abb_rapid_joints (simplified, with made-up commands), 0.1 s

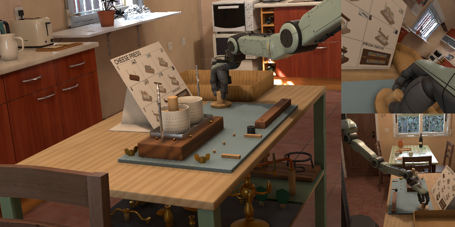R joints 43 56 32 -7 -43 11, 701 -585 66, 9 -11 -99, 63 -76 14, 27, tips 19 31 149, 31 77 151, 8 78 150, -13 48 80. Torso joints 608. Base. Camera 87 1520 574, 36 -90 -25, -93 -35 -8
MoveAbsJ [43.3,56.0,31.8,-7.5,-43.0,10.7], v10, fine, tool0;
g_MoveTo 26.9;
Set_thumb [19.3,31.3,148.9];
Set_index [30.6,76.6,150.6];
Set_middle [8.0,78.0,150.4];
Set_ring [-13.5,48.4,79.7];
Set_torso [607.5];
Set_base [0.0,0.0,0.0];

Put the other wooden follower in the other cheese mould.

g_MoveTo 10.7;
Set_thumb [20.3,41.2,146.8];
Set_index [30.1,71.2,148.9];
Set_middle [8.0,75.1,149.6];
Set_ring [-13.5,48.4,77.2];
